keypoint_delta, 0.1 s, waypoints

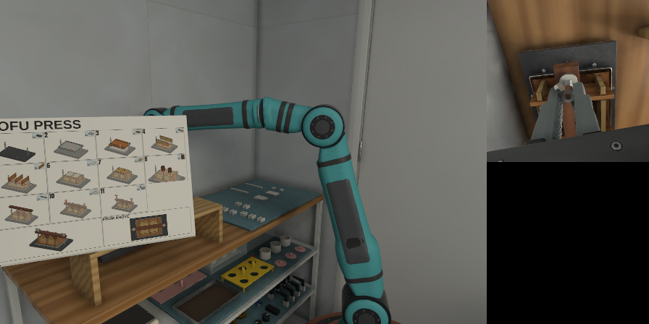R -289 327 1098, 0 100 0, 84 0 -55, 14. Base. Camera 489, 0 22 98, 100 -1 0

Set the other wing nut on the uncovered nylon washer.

R500512501511499492489499506 B500500500
